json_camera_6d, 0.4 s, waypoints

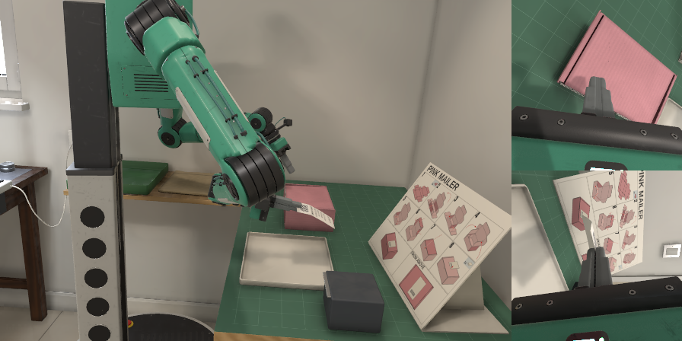R 112 98 1183, 97 23 2, 23 -93 -28, 0. L 124 -4 1541, 52 83 20, 31 3 -95, 0. Base. Camera 577, 5 -96 -29
{"right": {"position": [0.112, 0.098, 1.183], "rotation": [0.046, -0.279, 0.959, 0.227, -0.932, -0.282], "gripper": 0.000}, "left": {"position": [0.124, -0.004, 1.541], "rotation": [0.794, -0.558, 0.241, 0.312, 0.034, -0.949], "gripper": 0.000}, "base": [0.000, 0.000, 0.000]}

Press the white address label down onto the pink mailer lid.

{"right": {"position": [0.114, 0.057, 1.325], "rotation": [0.039, -0.285, 0.958, 0.222, -0.932, -0.287], "gripper": 0.000}, "left": {"position": [0.176, 0.000, 1.535], "rotation": [0.889, -0.368, 0.271, 0.318, 0.071, -0.946], "gripper": 0.000}, "base": [0.000, 0.000, 0.000]}
